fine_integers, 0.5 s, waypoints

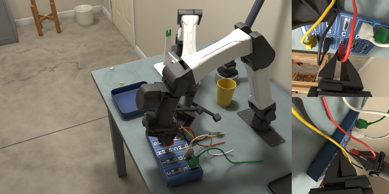R 371 259 44, 69 58 -43, -1 61 80, 0. L 448 286 85, 26 -2 -97, 11 99 1, 14. Camera 737 820 767, -29 -72 -63, -92 40 -2
37106,25893,4410,4151,21647,10800,0,44759,28564,8481,1594,28771,-125,1397

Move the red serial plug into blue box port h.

37106,25893,4435,4131,21655,10801,0,45185,28503,7617,1510,28860,-140,397
